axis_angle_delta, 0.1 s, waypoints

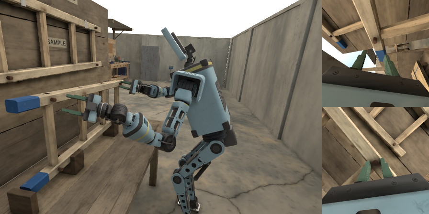R 629 48 386, 85 48 20, 7 -49 87, 30. L 439 754 414, 84 50 22, -9 51 -85, 50. Base. Camera -149 1295 620, 32 -91 -27, -94 -34 6

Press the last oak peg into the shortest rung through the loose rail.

right position: -0.4 -0.1 0.0; gripper: 5.0
left position: -0.5 -0.2 0.0; rotation: -0.52 0.33 -0.78 0.3; gripper: 5.0
base: 0.0 0.0 0.0
